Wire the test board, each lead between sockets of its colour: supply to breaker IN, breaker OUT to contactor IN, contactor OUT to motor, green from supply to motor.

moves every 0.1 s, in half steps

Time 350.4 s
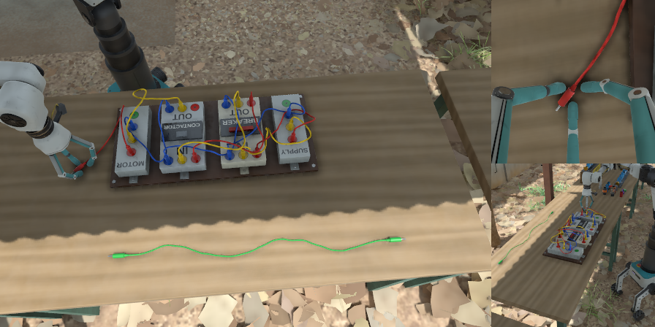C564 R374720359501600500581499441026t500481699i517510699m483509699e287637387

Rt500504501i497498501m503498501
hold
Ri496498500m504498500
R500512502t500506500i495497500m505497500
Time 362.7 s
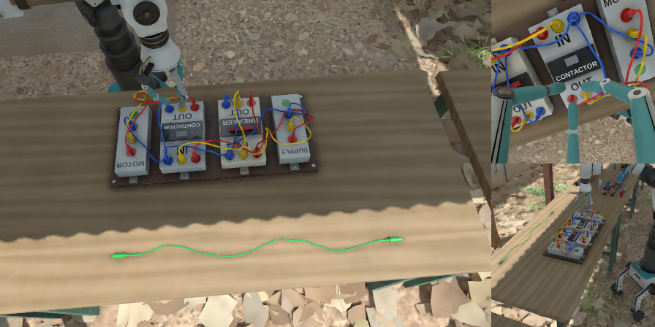C564 R448679386501600500434501575027t500481699i518510700m483510699e357596380

R462498394500624500500e464498495
R464500398500626500500e470498496
R465502402500626500500e476502496
R467502404500626500500e480500497
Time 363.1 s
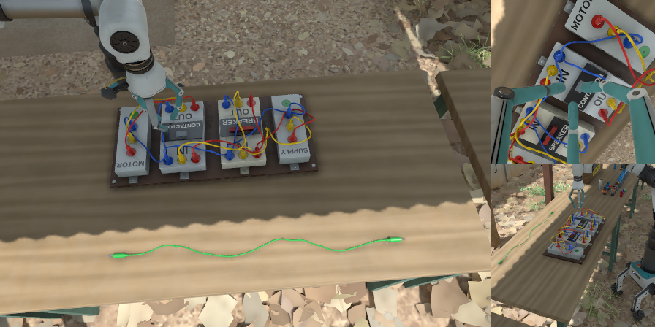C564 R442680368501600500502500600026t500481699i516510700m483510699e351595379

R467502406498626500500e484502497
R467504406498628500500e483520489
R467506408500628500500
R467508408500628500500
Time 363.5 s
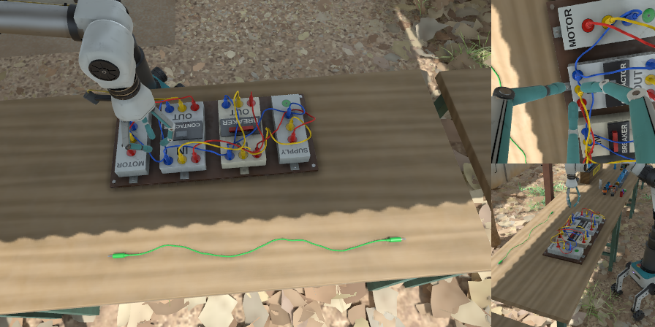C564 R437680353501600500563500577026t500481699i516510700m483510699e348597378

R467510408500628500500e493534484
R467512410500626500500
R467514410500626500500
R467516408500626500500e505538486
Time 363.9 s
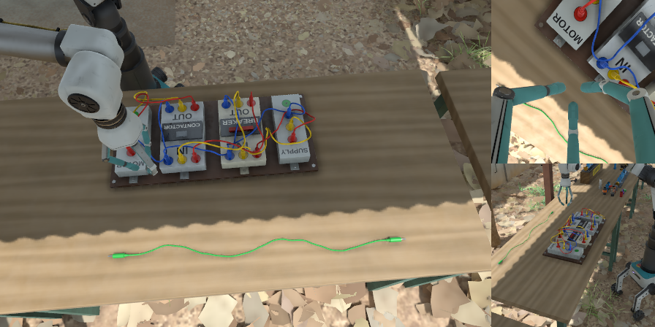C564 R432683339501600500598499522026t500481699i516510700m483510699e347601376

R467518406500628500500
R467520404500628500500
R465524402500626500500
R465526400498624502500
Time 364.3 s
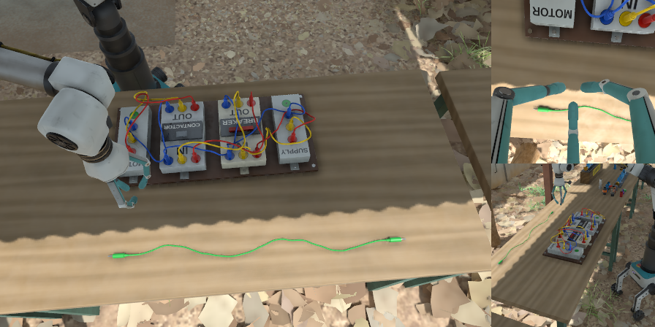C564 R427686324501600501590500456026t500481699i516510700m483510699e348606375

R462534398498624502500
R462544394498622502500
R462556396498618500500
R465572408498606500500
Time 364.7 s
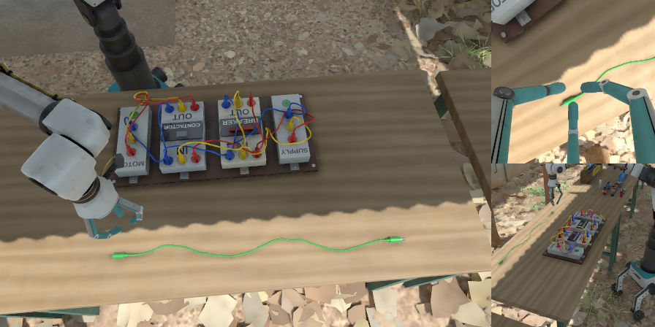C564 R421693308500600501546501411026t500481699i516510700m483510699e355611374

R470584424498592500500
R478586443498564500500
R485576461498540500500
R490552479
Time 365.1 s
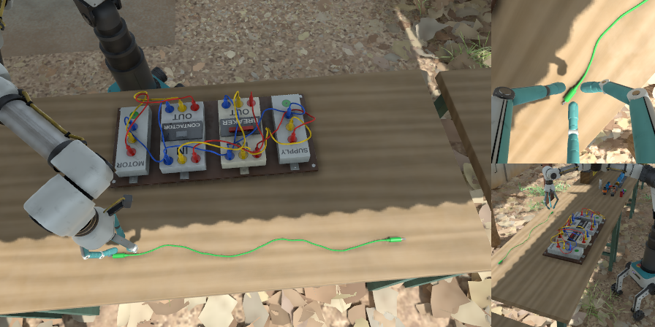C564 R417706298500600501513501401026t500481699i516510700m483510699e363621373

hold
hold
hold
hold
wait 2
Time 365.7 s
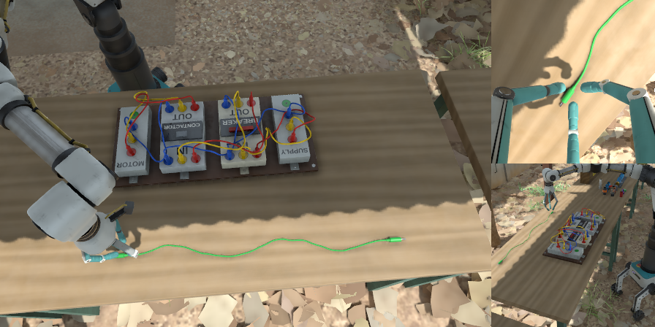C564 R417709297500600500511500401026t500481699i516510700m483510699e364624373

hold
R497494508
hold
hold
hold
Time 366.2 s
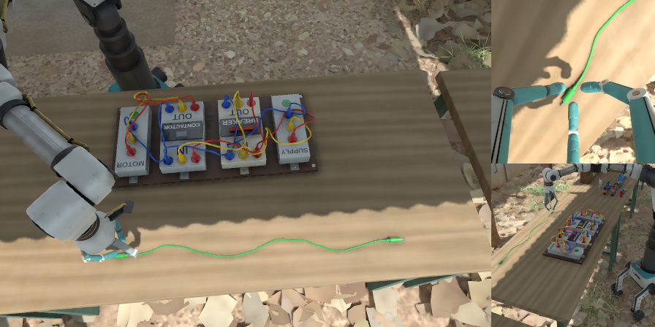C564 R417709297500600500511500401026t500481699i516510700m483510699e364623373

hold
R488512501
R479526493498498500500
R473542490
R475550488498496500500
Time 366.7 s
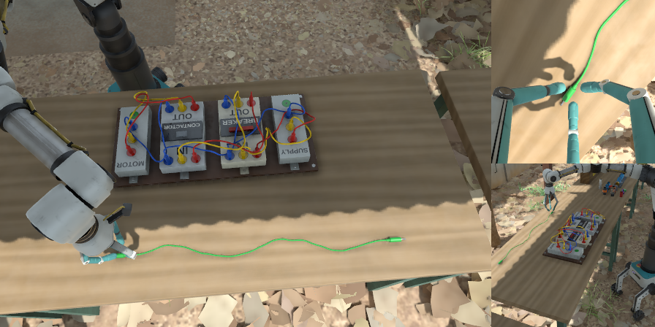C564 R415711297500600500512500401026t500481699i516510700m483510699e363625373

R481548493
R490542499500498498500
R494534502
R496528504e524524502
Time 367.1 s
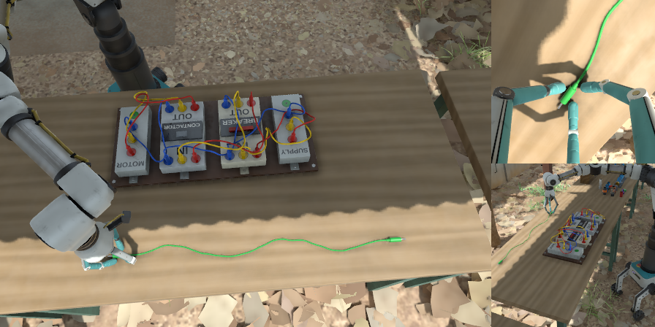C564 R413719295500600500513500401026t500481699i516510700m483510699e363629372

R498518506e522516504
Re520516503
R498512506t500502500i498499500m502499500
Rt500504500i496497500m503498500
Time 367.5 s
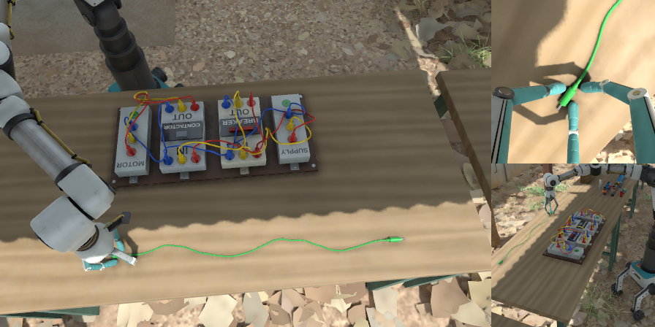C564 R413720294501600499513499401025t500481699i516510699m483510699e364630373

hold
R498512504500500502500t500504500i496497500m503498500
R498512504t500504500i496498500m503498500
Rt500504500i496498500
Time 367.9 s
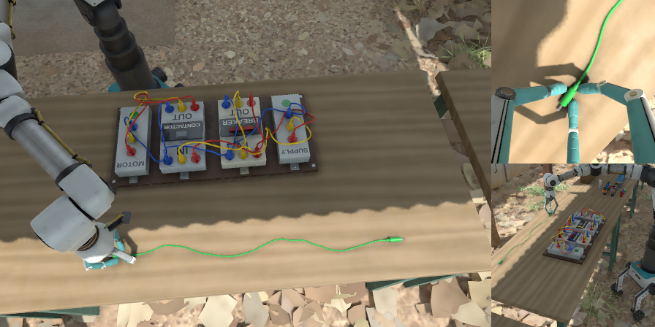C564 R413720295500600500513500401018t500483699i512507699m487508699e365630373

Rt500504500i496498500m503498500
Rt500504500i497498500m503498500
Rt500504500i497498500
Rt500505500i497497500m503498500
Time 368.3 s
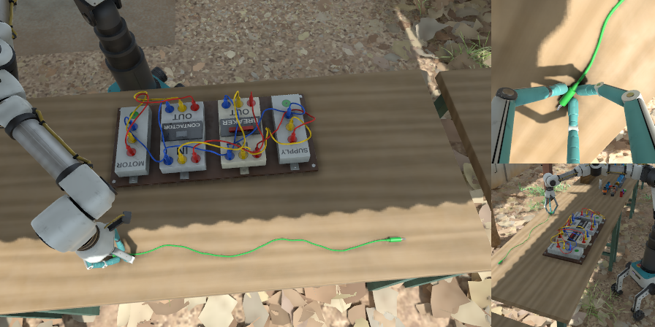C564 R413720295500600500513500401013t500484699i509506699m489506699e365630373

Rt500499500i497497500m503498500
Rt500502499i498498499m502499499
Rt500508497i491495496m508495496
Rt500515495i485492493m514492494
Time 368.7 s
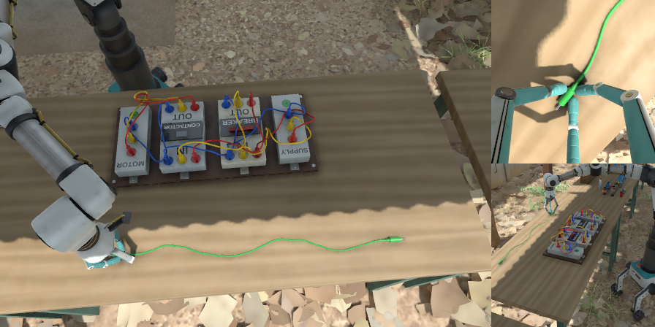C564 R413720295500600500513500401010t500484699i507505698m492505698e365631373

Rt500516495i484490493m514491494
Rm511491495
Ri487489494
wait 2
R498476506
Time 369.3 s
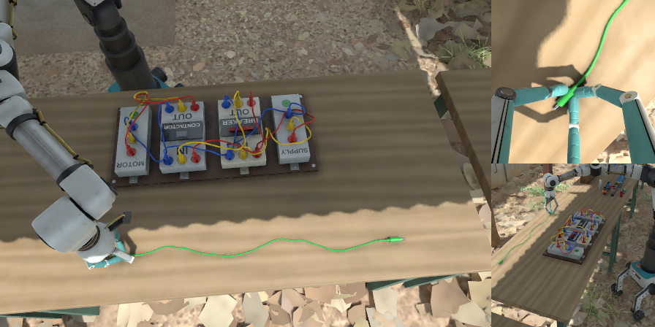C564 R413720295500600500513500401006t500485698i505504698m495504697e365631373

R497440512498496500500i488488494m509490495
R496404530494476502500
R496376554488450507500t500511497i494491496m504493498
R495374573483424511500t500510497
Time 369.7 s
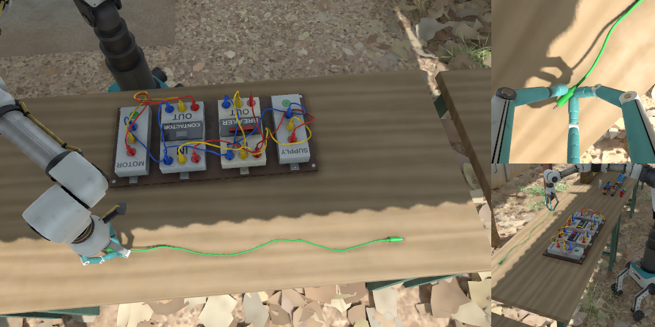C564 R412713296499600499518499402006t500485698i505504698m495504697e356622372

R498384580479406518500t500512497i494491497m504493498
R498400586478396524500m504493498
R499416590480390528500
R497432596482388533500
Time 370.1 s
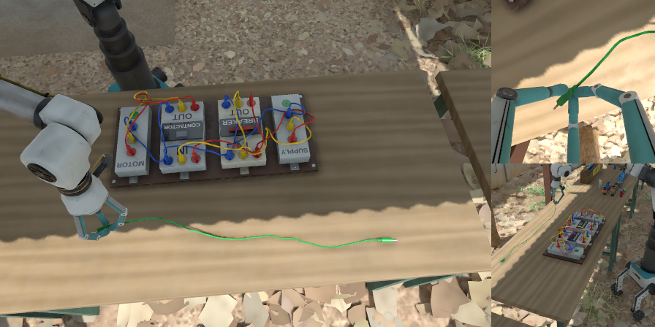C564 R412694308493599484568493427006t500485699i505504698m494504698e341612373

R497446598483386537500
R497458600485388543500t500513496i495490496m503493498e462496503
R495468601487388547500e474498502
R497478600490390551500e490492503
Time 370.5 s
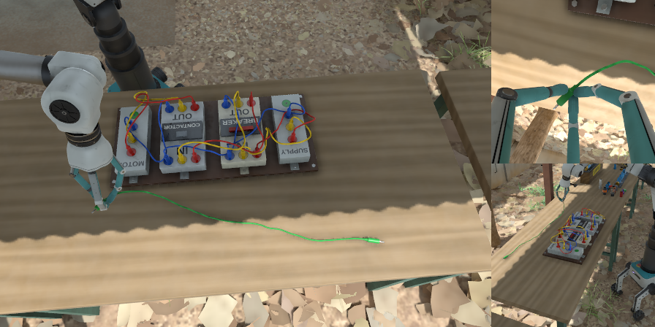C564 R411687320487595471596504471006t500485699i505504698m494504698e334610374

R495484599490392557500
R497488596492394561500
R497492596493396565500
R497496596495398569500e531478506
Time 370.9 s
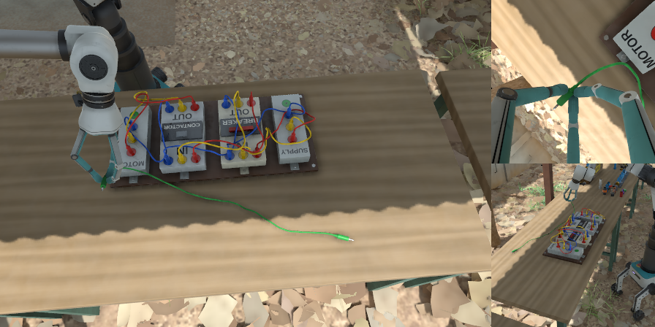C564 R411685334481588457591533526006t500485699i505504698m494504698e334607374

R495498597497402572500e541470509
R495498597500404576500
R495498597502408580500t500514495m502492498
R497498596502412584500
